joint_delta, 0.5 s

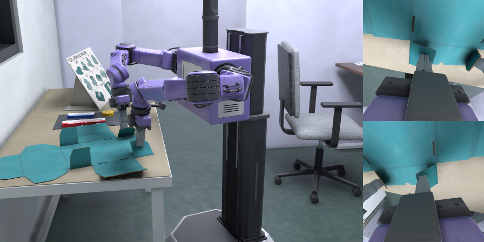R joints 99 50 80 125 -57 -88 98, 390 -95 61, -1 20 -98, 3 -98 -20, 0. L joints 106 46 71 128 -62 -78 104, 374 77 46, 2 -20 -98, 4 -98 20, 0. Torso joints 592. Base. Camera 758 1451 585, -35 -88 -31, -93 38 -2

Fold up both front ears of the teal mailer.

R504203465105682343453576 L654494497588577363637524 B500500500
